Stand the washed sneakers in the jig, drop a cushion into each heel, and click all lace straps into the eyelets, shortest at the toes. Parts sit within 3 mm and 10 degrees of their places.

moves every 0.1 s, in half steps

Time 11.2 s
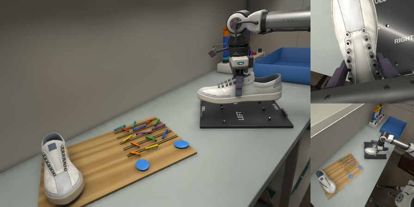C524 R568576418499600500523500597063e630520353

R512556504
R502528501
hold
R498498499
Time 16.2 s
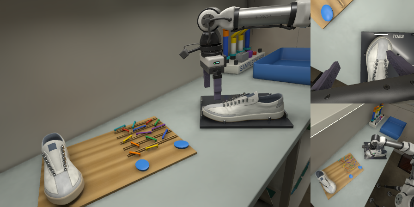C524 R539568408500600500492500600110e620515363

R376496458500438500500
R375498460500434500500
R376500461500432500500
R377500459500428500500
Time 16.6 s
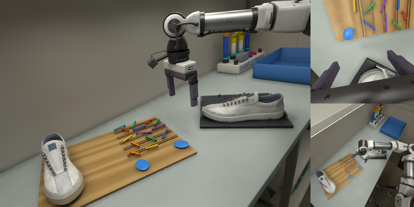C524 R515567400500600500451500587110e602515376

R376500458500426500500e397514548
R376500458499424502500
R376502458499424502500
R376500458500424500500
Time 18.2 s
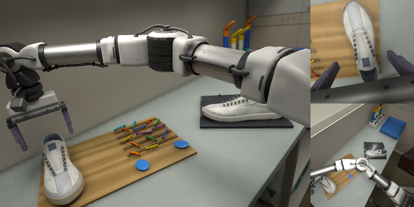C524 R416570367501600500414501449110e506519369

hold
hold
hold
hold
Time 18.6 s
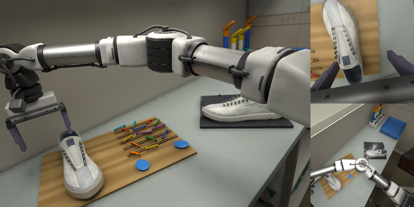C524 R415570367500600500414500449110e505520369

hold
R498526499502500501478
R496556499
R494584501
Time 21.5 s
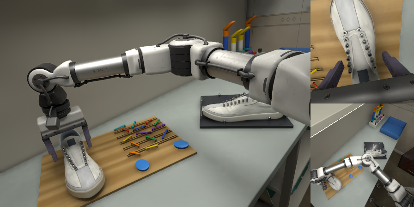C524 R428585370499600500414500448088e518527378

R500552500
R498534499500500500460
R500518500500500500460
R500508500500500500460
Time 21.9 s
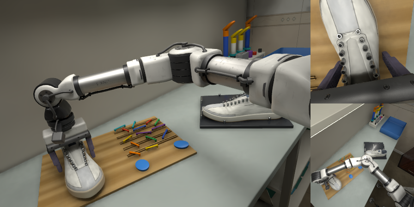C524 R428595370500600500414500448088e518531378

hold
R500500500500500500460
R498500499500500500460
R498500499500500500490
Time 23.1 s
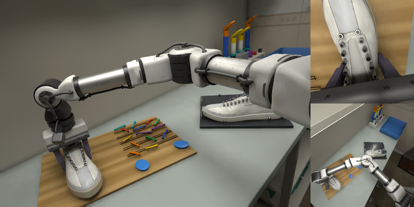C524 R428595370500600500414500448065e518531378

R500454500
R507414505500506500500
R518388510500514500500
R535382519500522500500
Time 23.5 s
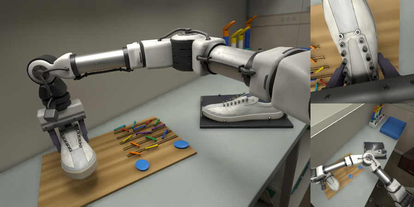C524 R431577372500600500411500455064e520523378

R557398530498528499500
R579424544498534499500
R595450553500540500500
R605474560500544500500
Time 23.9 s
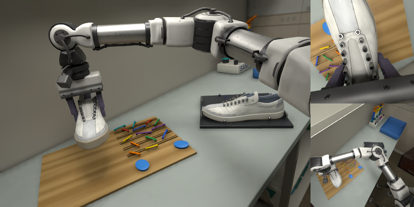C524 R448563381500600500402500480064e535515383

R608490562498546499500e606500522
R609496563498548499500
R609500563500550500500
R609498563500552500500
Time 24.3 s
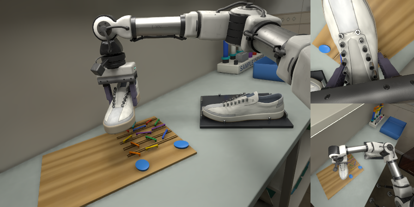C524 R471562394499600500401499516064e558514386

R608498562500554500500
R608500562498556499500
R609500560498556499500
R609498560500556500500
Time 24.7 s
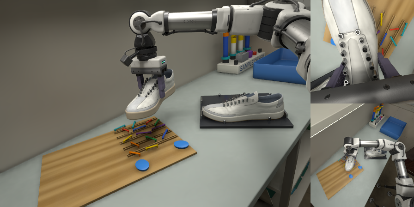C524 R494563407499600499416500554064e579514384

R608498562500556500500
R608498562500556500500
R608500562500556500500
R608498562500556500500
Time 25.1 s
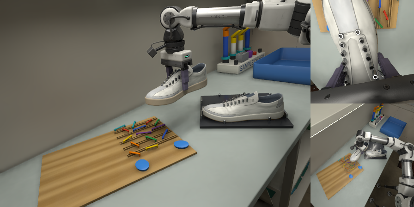C524 R517563421499600500446500584064e595514379

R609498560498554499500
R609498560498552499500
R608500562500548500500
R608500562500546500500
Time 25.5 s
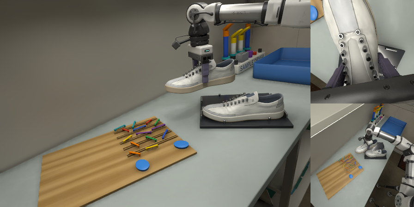C524 R537563432499600499476500597064e606514373

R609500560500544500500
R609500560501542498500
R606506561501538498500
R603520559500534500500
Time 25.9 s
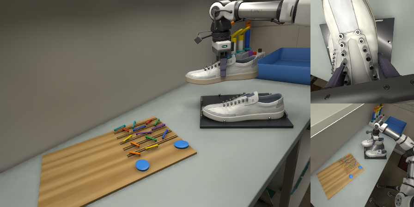C524 R563564447499600500511501599064e611514370

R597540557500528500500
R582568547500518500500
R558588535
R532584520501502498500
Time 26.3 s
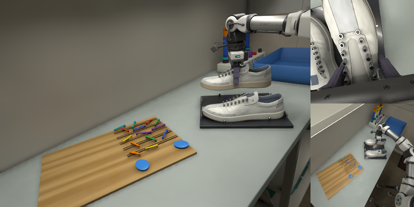C524 R578577455499600499522501598064e611522371

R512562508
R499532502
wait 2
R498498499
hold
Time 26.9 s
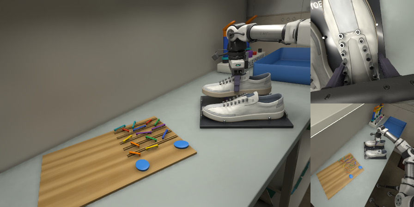C524 R580586456499600500522500598064e611526372

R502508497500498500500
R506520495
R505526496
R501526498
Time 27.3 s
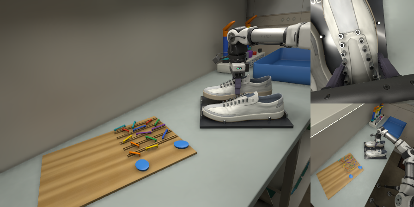C524 R580590455500600500521500598064e612528371

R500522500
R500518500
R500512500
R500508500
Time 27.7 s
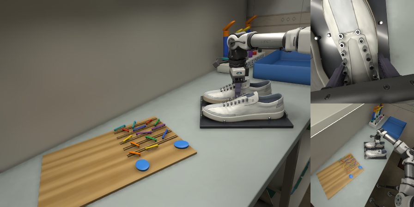C524 R580594455499600500521500598064e612530371

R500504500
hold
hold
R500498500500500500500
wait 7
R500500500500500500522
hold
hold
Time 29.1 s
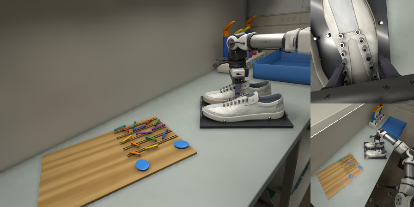C524 R580594455500600500521500598064e612530371

hold
hold
hold
R500494500
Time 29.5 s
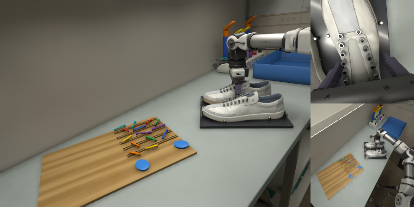C524 R580594455500600500521500598086e612530371

R500474500499500502500
R500452500
R500434500
R498426496
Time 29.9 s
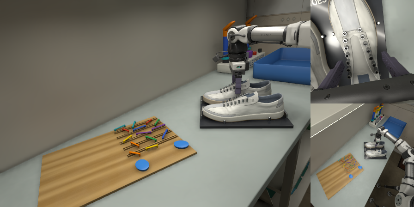C524 R580585455499600499521501598086e612526371

R489434488
R475448473500500500463
R452462453
R435470436
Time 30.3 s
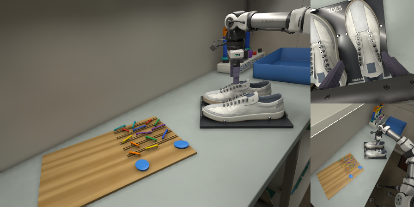C524 R575574450500600500521500598086e614519369

R426480427
R423486428
R425492426
R425494426
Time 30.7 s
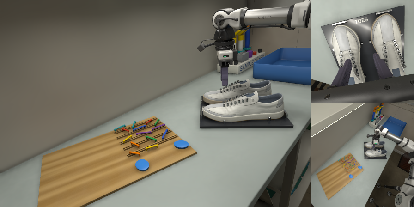C524 R559570434500600500521500598049e617516366

R425496426
R425498426
R423500425
R423502425
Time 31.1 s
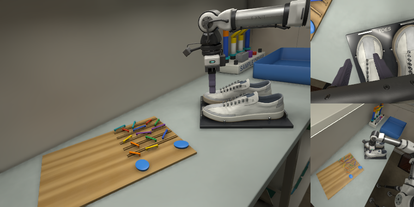C524 R545570421500600500521500598049e616513366

R425506426
R426510427
R425514429
R425522429
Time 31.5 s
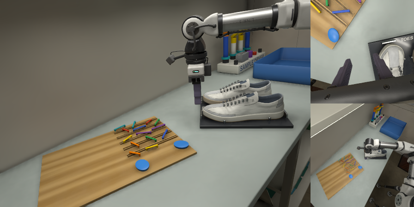C524 R529571405500600500521500598049e611512370

R428534431501500503500e465514527
R433546435e461522529
R442562443e458528529
R453572455
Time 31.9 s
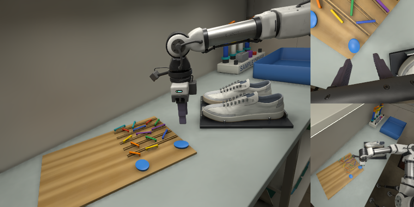C524 R513581389499600500522500598049e602516376

R472570474
R487556487500500500500
R498530496
R498510499
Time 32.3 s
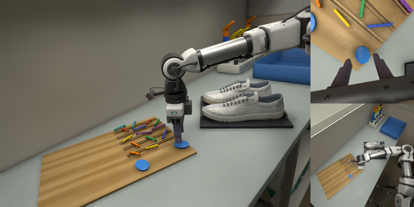C524 R509593385499600500522500598049e598521379

hold
hold
R502508501500512500500
R504516501498524499500
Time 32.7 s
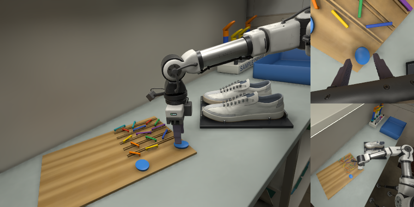C524 R509594385499600500527500596049e598521379

R503526499498526499500
R501528498498522499500
R500526500500514500500
R502518501
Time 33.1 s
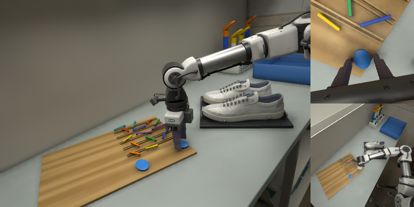C524 R510600385500600499540501592049e598524379

R500510500
hold
hold
R500500500500500500486
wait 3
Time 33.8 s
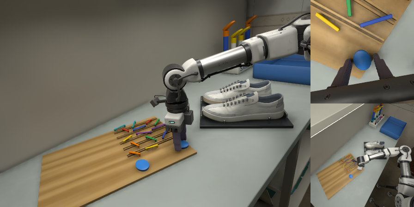C524 R510600385500600499540501592049e598524379

hold
hold
R500500500500500500496
hold
R500496500
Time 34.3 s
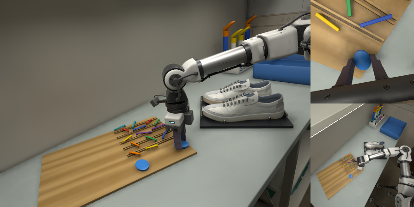C524 R510600385500600499540501592037e598524379

R502482501
R502462501
R509434501500498500500
R520412506
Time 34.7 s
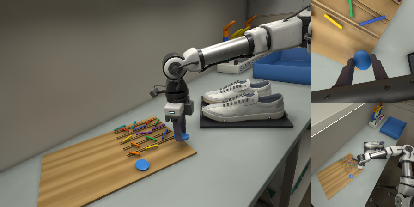C524 R511590386500600500539501592037e599520378

R543408515500496500500
R566416524498494499500e556470461
R586434530498494499500
R597452535500494500500
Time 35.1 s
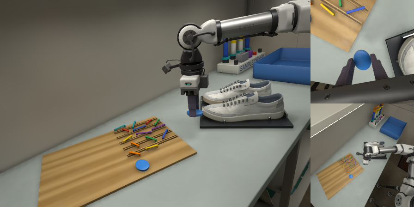C524 R526574391500600499536501593037e611513370

R605468538501492498500
R608478538501492498500
R609488539500492500500
R609496539500492500500
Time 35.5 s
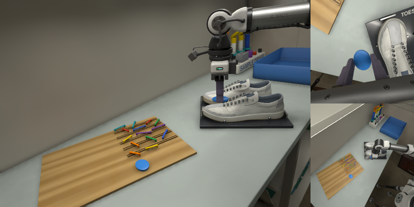C524 R549570399499600499530501595037e626513357

R609500539500492500500
R608502540501492498500
R608506540501492498500
R609508539501494498500
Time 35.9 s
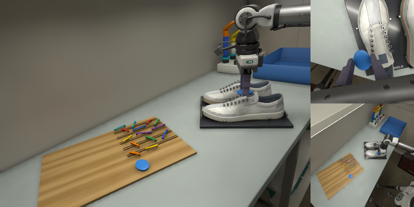C524 R572570407499600500524500597037e635516345

R609512539500496500500
R605516538500496500500
R583526531
R556532521
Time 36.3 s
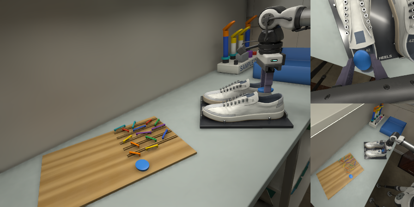C524 R591575414499600500522501597037e640520339

R528530509
R508524503
R500518500
R497512501
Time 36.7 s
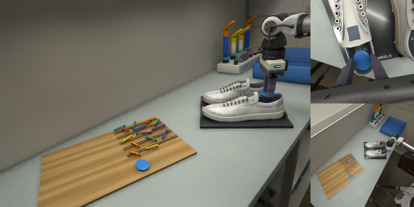C524 R594580415499600500522500598037e640522338

hold
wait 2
R498502499500498500500
R497506498500496500500
R497510498
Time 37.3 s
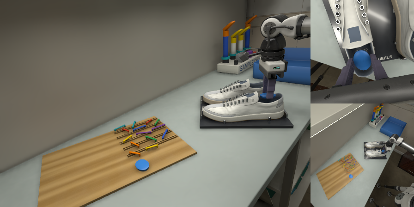C524 R593580415499600500521500598037e640523338

R498510499
R500508500
R500506500500500500510
R500504500500500500507
